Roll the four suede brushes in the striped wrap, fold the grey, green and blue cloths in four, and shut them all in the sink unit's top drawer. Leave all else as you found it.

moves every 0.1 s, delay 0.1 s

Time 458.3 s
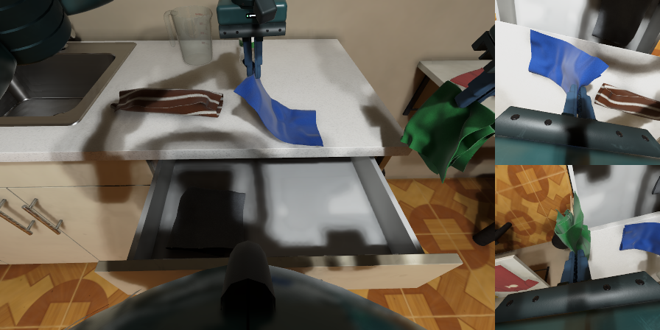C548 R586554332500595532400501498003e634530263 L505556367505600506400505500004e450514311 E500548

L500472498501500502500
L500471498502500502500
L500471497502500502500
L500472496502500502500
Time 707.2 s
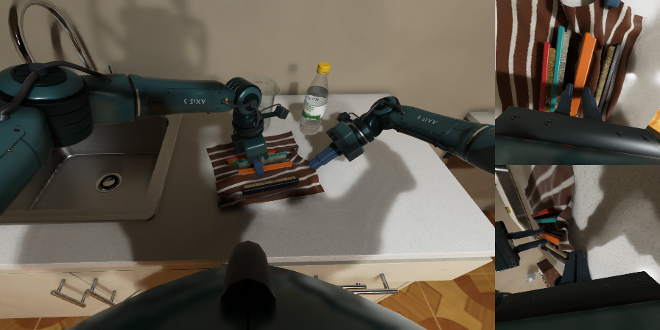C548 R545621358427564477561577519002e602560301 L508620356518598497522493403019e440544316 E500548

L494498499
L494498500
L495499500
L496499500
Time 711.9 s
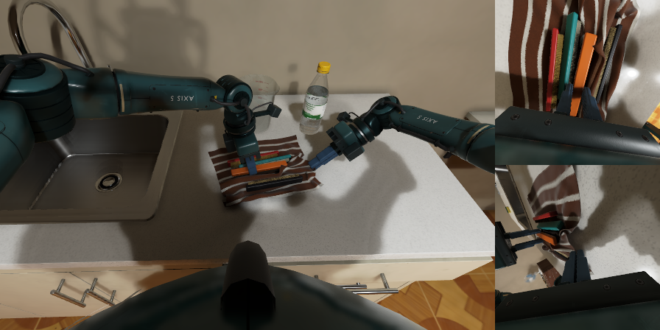C548 R545621358427564477561577519002e602560301 L505618355519598498522493403018e436542315 E500548

hold
hold
L498500500
L497500500
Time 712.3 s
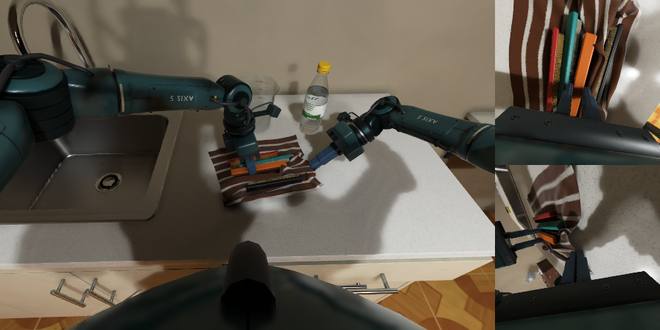C548 R545621358427564477561577519002e602560301 L504619355519598497522493403018e436542315 E500548

L496499499
L496499499
L495499500
L495500500
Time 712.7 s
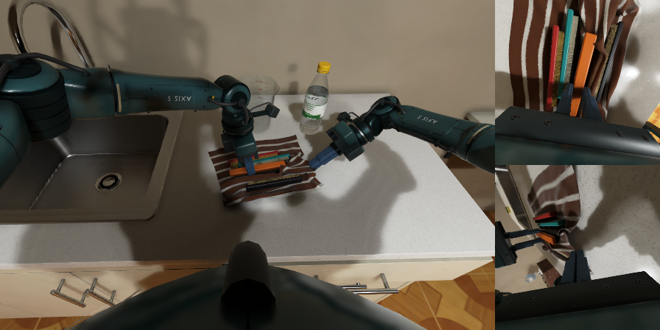C548 R545621358427564477561577519002e602560301 L503618355519598498522493403018e434542315 E500548

L495500499
hold
hold
hold
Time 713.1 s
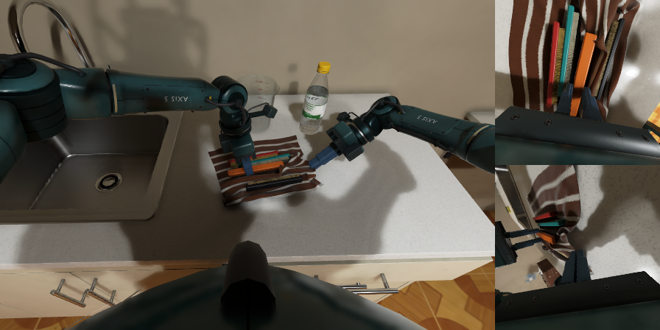C548 R544621358427564477561577519002e602560301 L502619354519598498522493403018e434542315 E500548

L497499500
L496499500
L495500500
L495500499
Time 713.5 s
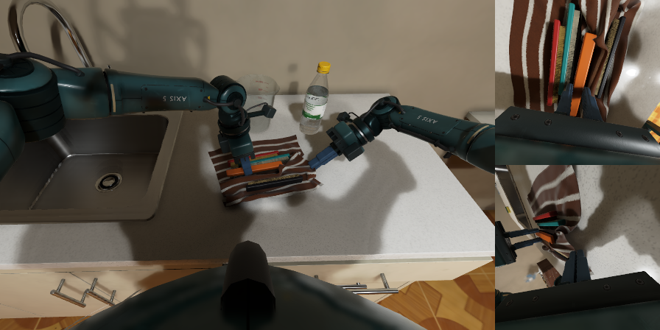C548 R545621358427564477561577519002e602560301 L501618354519598498522493403018e433542315 E500548

L496499499
L496499499
L496499500
L497500500
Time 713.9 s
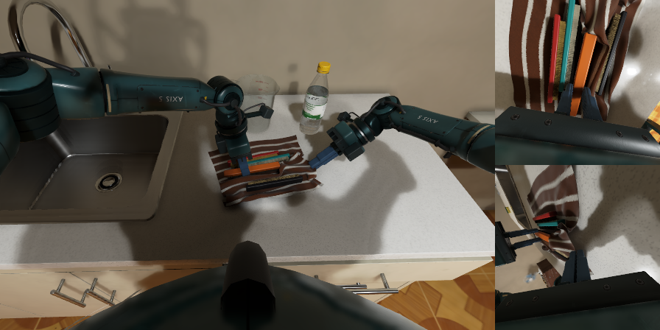C548 R545621358427564477561577519002e602560301 L500618354518598497522493403018e431541315 E500548

hold
hold
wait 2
L500497500500500500504
R500500499 L499493500
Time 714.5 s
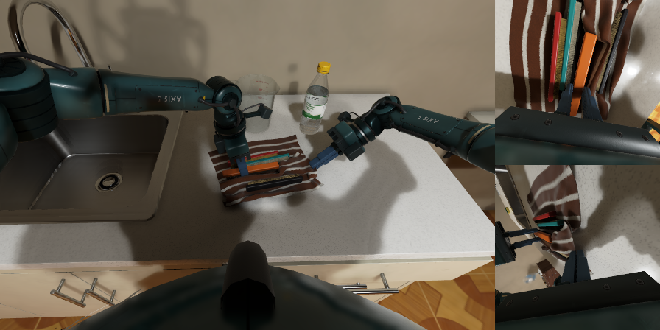C548 R545621358427564477561577519002e602560301 L499618354518598497522493403019e431541315 E500548

R501500498 L498490501
R501500497 L498490501
R501500497 L498489501
R502500497 L497488501
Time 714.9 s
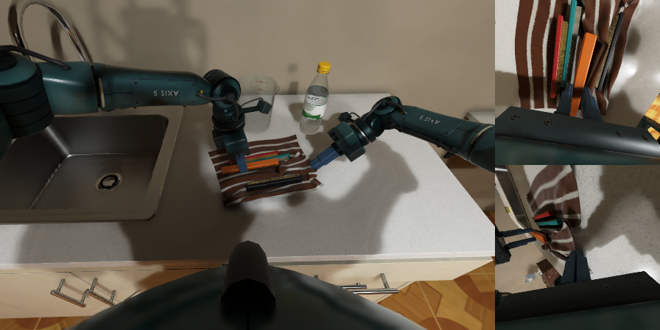C548 R545621357427564477561577519002e603560301 L498614354518598497522493403019e430539314 E500548

R502500496 L496489501500501500500
R501500495500501500500 L494489501501502500500
R502500493500502500500 L491488502502503500500
R503500490500503500500 L489488503502504500500
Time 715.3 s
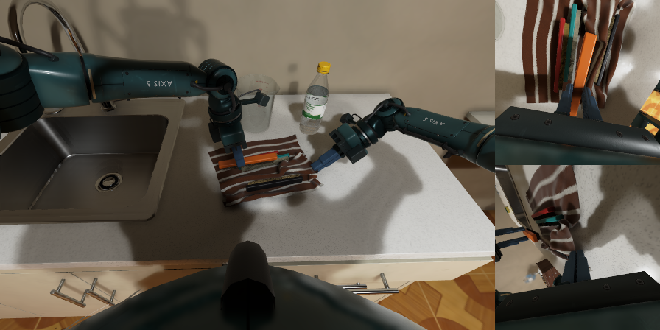C548 R546621354427564479562576518002e607559298 L496608355518598499519495402019e427536313 E500548

R503500489500504500500 L488488503503505501500
R503500488500505500500 L488488503503506501500
R503500488500504500500 L489491502502505500500
R502500489500504501500 L491494501502504500500
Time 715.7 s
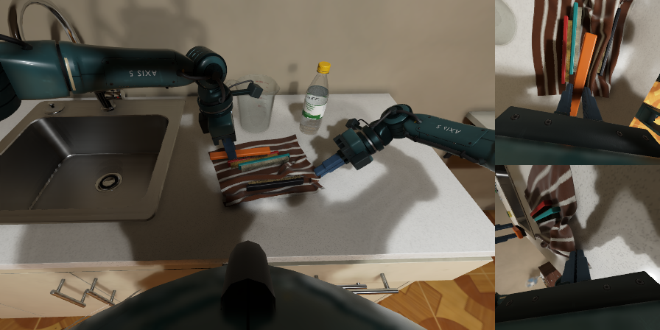C548 R547621350426565483563576515002e614558293 L491604356517598501512499401019e422533312 E500548

R501500490499504501500 L493496501501503500500
R501500490500503500500 L495497500500502500500
R501501489500503500500 L496498500
R501501489500503500500 L497498500500501500500
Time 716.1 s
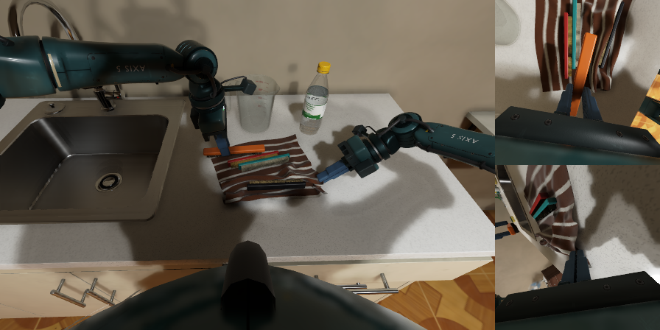C548 R548621345424564487563577511002e618558288 L488602356517598501508500400019e420533311 E500548

R501501490500503500500 L498498501500502500500
R501500490500503500500 L498499501
R500500490500503500500 L498499500
R500501491500503500500 L498499499
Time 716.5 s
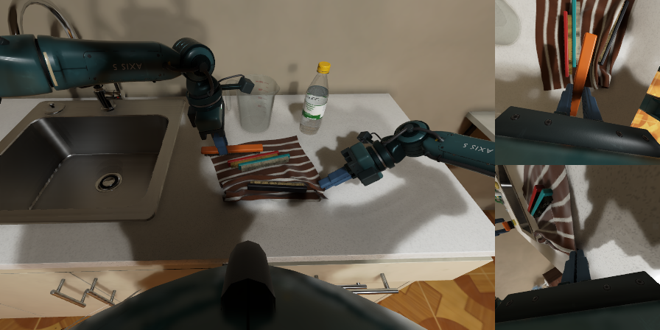C548 R548621341424564491564577508002e622557283 L487602356518598501506500400019e419532311 E500548

R500501493499502500500 L498499500500501500500
R501500496499502500500
R500500498
hold
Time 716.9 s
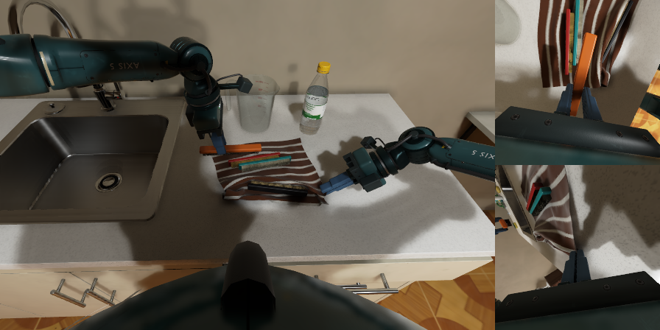C548 R548621338424564493564577505002e624556281 L487601356518598501506500400019e419532311 E500548

hold
R500500500
R500500500500500500510 L499500499
R500500500500500500506 L497501498499501500500
R500500500500500500508 L494501496498502500500
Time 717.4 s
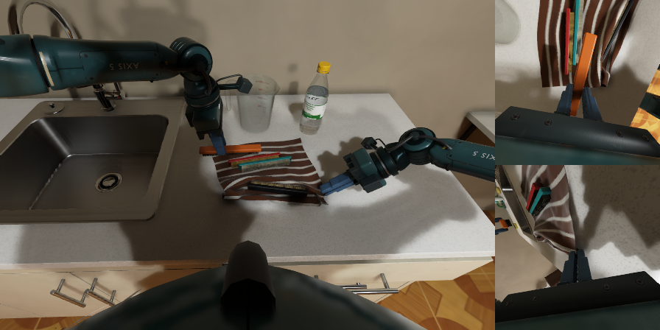C548 R548622338424564493564577505011e624556281 L486601356517598500505499400019e418532311 E500548

R501500500 L491502494497502500500
R501499500500500500513 L488503492496502500500
L487504490496502500500
R501499500500500500504 L486505489497502500500
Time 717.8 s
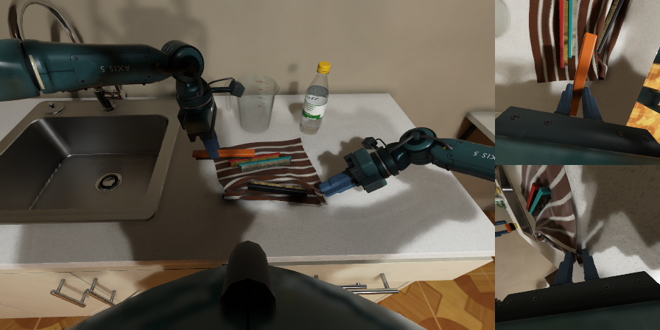C548 R549621338424564493564577505018e624556281 L481603352518598495502494400019e415534309 E500548

R504497500 L482507485
R507493501 L477510479e475498487
R511487501 L473514471
R515483501500500500505 L472516466
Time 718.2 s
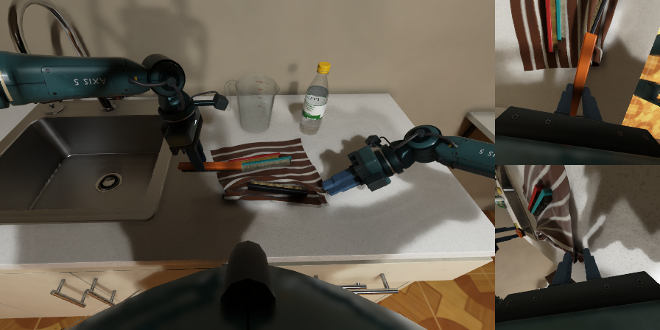C548 R552619338424564493564577505022e625555279 L472608343517598494501493400019e404534303 E500548

R512484501 L478514472
R506488501501499500500 L487510482
R501491502502497499500 L494507489
R498493503502496499504 L496506492
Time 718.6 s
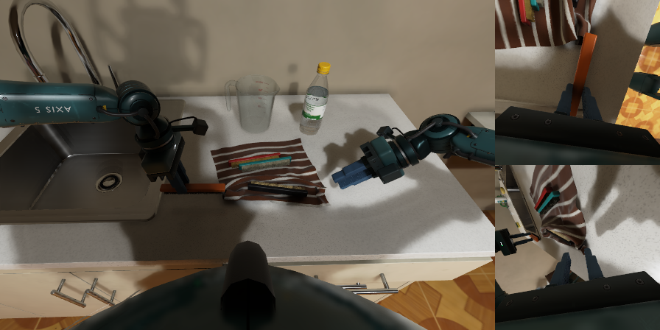C548 R555613339424565493564576508027e626552278 L465612333517598494501493400019e396536298 E500548

R494493504503494499500 L497505494
R493494504504492498500 L498504495
R492494506505491497500 L498503495
R492495507506489496503e491493515 L498503495
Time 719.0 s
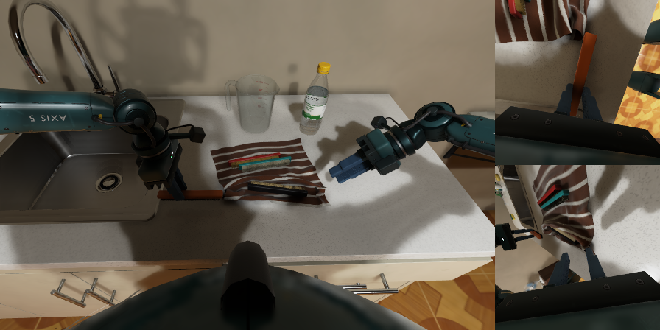C548 R552610341428568488565573522034e624552282 L464614331517598493501493400019e395536297 E500548

R490495507507488496500e489495517 L498503496
R489495508508487496500e489497515 L498503496
R489497508508486496500 L499502497
R488497509508486495503 L500502497
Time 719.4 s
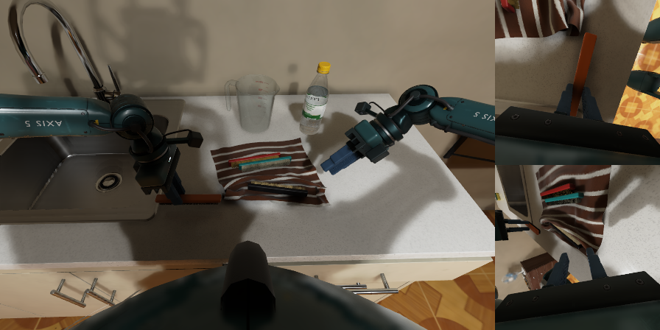C548 R548608344434573483563566541034e619550289 L463615329517598493501493400019e394537296 E500548

R487497510508485495500 L499502497
R487497510508485495500 L499502498
R487498509509485495500 L499502498
R488499509509485496503 L500502498
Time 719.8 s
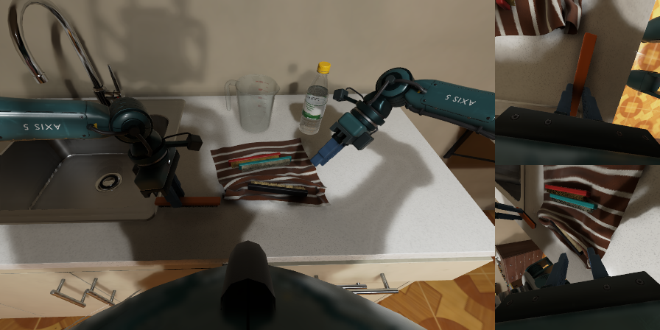C548 R541607349446581478554553565040e611548297 L463616328517598493501493400019e393537295 E500548

R488499510509485496500 L500502499
R487499509508486495500 L499502499
R488500508508487495500 L499502499
R488500508508487496503 L500502499
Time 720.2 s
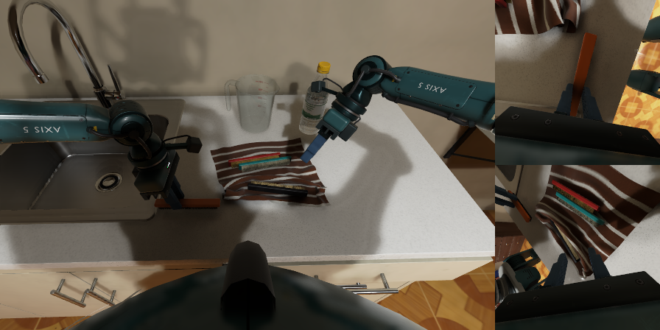C548 R536606353456587478541541582043e604547303 L463617327517598493501493400019e393538295 E500548

R488501509507487496500 L500503500
R487503508507487496500 L500503500
R486504508508487496500 L499503500
R485504509509486496503 L500503499
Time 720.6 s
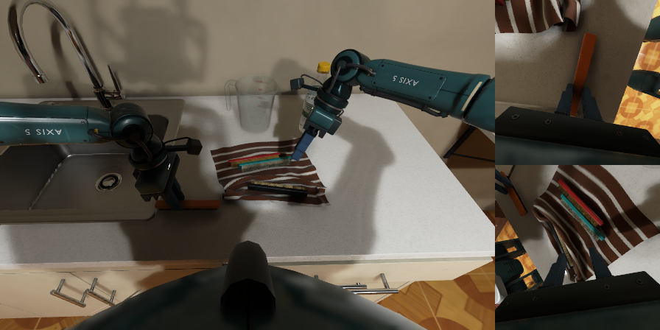C548 R530608357466592481524529593046e595546308 L463619327517598493501493400019e393538295 E500548

R484504509509485495500 L500503500
R483505509509485495500 L500503500
R484506509509486495500 L499503500
R484506508508486496500
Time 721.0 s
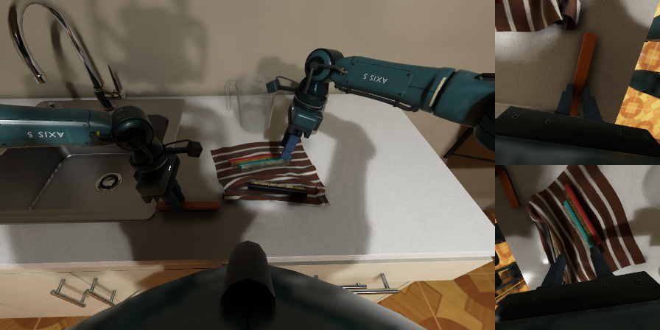C548 R523610360476596486506516599046e586545312 L463620327517598493501493400019e393539295 E500548

R484506508508486496500 L500502500
R485506508508487496503 L500502500
R487505507507489496500 L500502500
R489504506506490497500 L500502500
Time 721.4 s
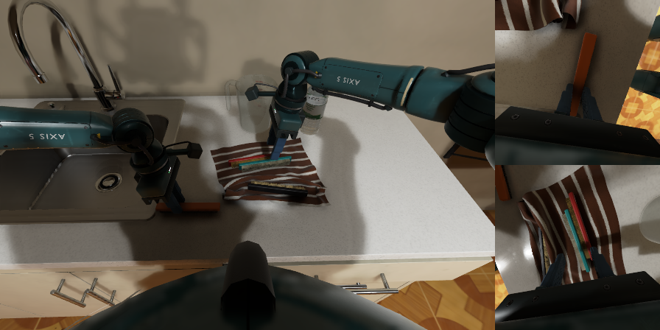C548 R517612364483598493487505599049e578545314 L462621327517598493501493400019e393539295 E500548

R491503505505492498500
R493503504503494498500 L500501500
hold
hold
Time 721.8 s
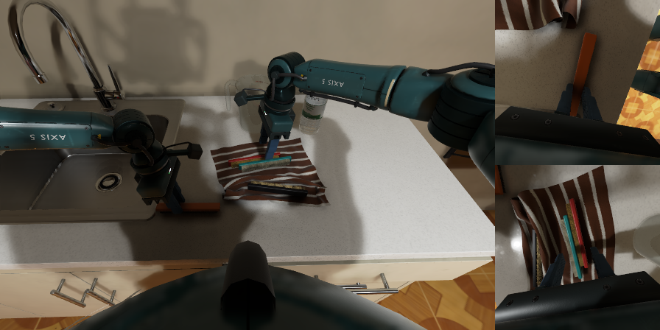C548 R514613365487599496478501598049e574545315 L462621327517598493501493400019e393539296 E500548

R500500500
hold
L500501500500500499505
R499503500
R498505499501501500497 L500501500500500500510
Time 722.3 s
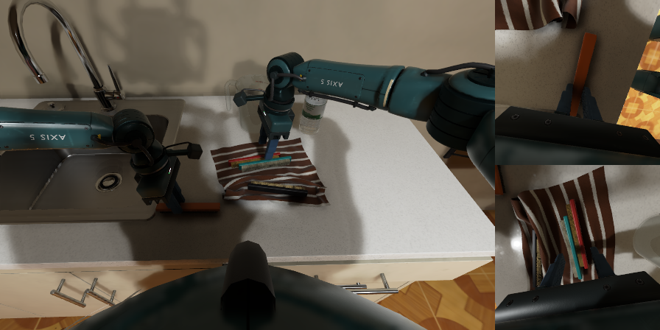C548 R514614365486599496478501598049e574545315 L462621327517598494501493400019e393539295 E500548

R497507498 L500501500500500500503
R498508498500501500500
R497508497 L500500500500500500503
R497508498e499500499 L500499500
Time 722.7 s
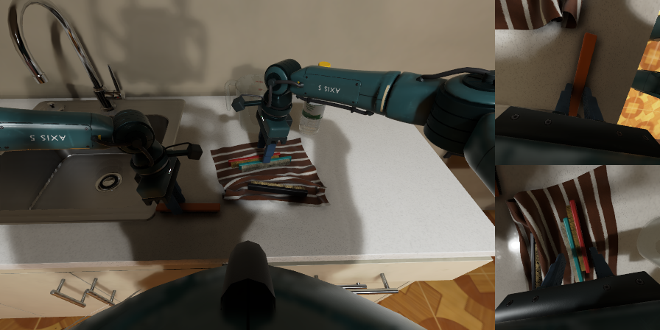C548 R512618364486599497479500598046e574547315 L462621327517598493501493400028e393540295 E500548

R498507499 L500498500
R499506501 L500496500
R500507500 L500492500
R499507500 L500490500
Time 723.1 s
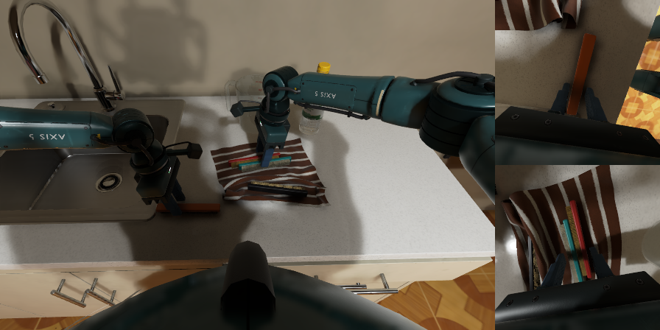C548 R512620364486599497479500598046e572548315 L462620327517598494501493400030e393539295 E500548

R499505500 L500491500
R499503500 L500493500
R500502500
hold
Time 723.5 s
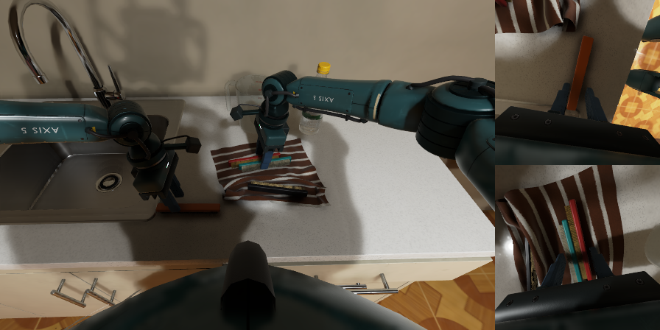C548 R512622364486599497479500598046e572549315 L462617327517598494501493400030e393538295 E500548

hold
R500499500500500500496
hold
R500500500500501500496
R500500500500500500496
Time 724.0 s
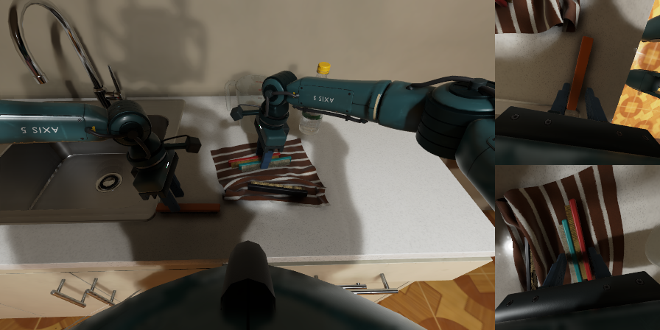C548 R512622364486599497480500598042e572549315 L462617327517598493501493400030e393538295 E500548

R500500500500500500500
R500500500500500500496
hold
hold
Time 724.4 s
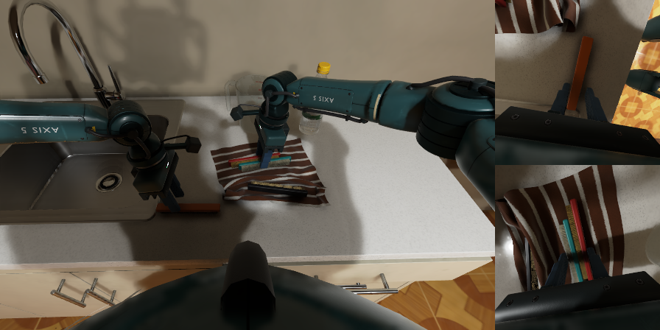C548 R512622364486599497480500598037e572549315 L462617327517598493501493400030e393538295 E500548

hold
R500500501500500500496
hold
hold
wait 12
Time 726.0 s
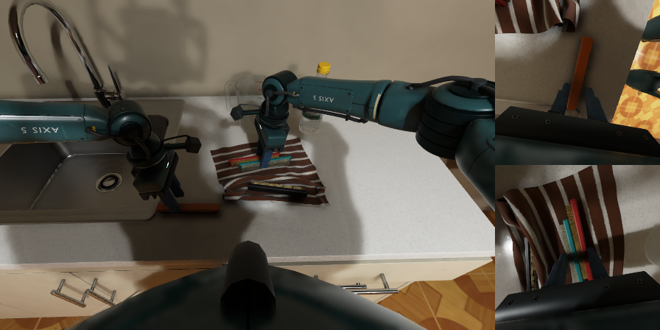C548 R512622364486599497480500598037e572549315 L462617327517598493501493400030e393538295 E500548

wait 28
L500499500
R500497500 L501497500
R500492499 L502494501
R500488500 L502492502
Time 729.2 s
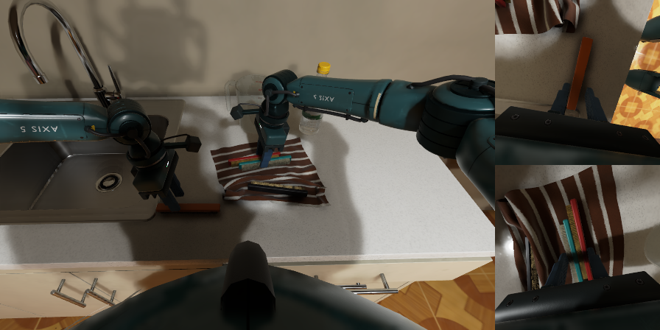C548 R512620364486599497479500598037e572548315 L463615328517598494501493400030e393537295 E500548

R501486500 L503491502
R503486500 L504491502e504493503
R506487500 L505492503
R515487498500502500500 L507493504500501500500
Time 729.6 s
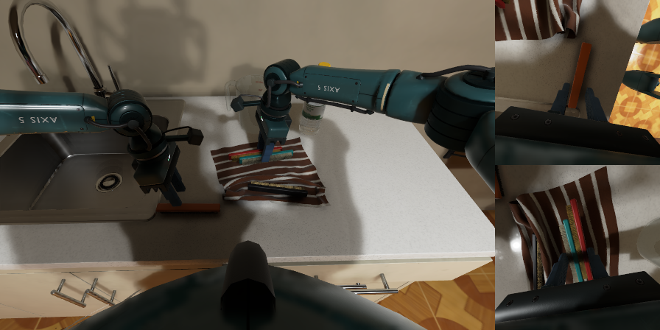C548 R513615364487599497480500598037e575545315 L464612329517598494501493400030e394535296 E500548

R526486496500503500500 L510494504501502500500
R539486495500504500500 L514494504501502500500
R547487493499504500500 L516494505501502500500
R550490493499505500500 L518495506501502500500
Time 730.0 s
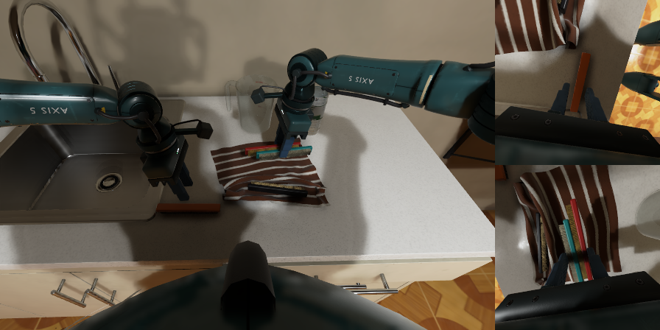C548 R529609362487599498485500599037e590541311 L470609331517598494498494400030e398534299 E500548

R549493492500505500500 L519497506502502500500
R548497491500504500500 L520499506502502500500
R547500491500503500500 L523500506501503499500
R547502491499503500500 L526501507501503499500
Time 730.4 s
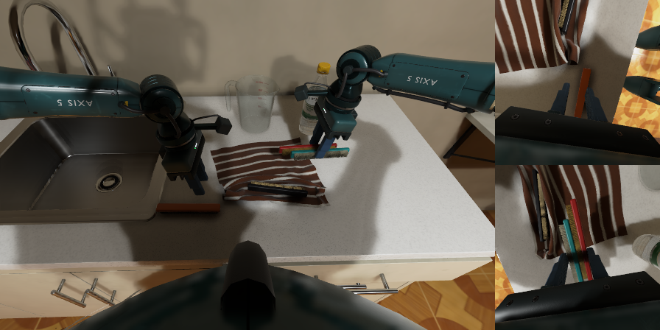C548 R551607358486599499492499600037e606540302 L479608334517598495494496400030e405534304 E500548

R548504490499504500500e528498477 L528502508502503500500
R548505490500504500500 L530502508502502500500
R546506490500503500500 L530502508502502500497
R542507490500503500500 L528502507502502500500
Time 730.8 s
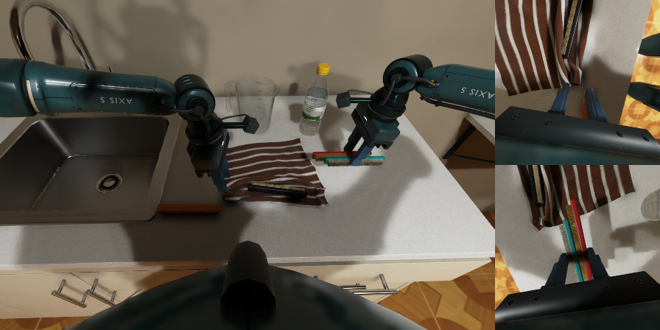C548 R571610354486599500497500600037e618541291 L492610337517599497490499400027e417536310 E500548

R537507491 L527502507501502499500
R529509493500501499500 L523504507
R522511495 L520505506
R517515496 L517506506501500500500e520501505
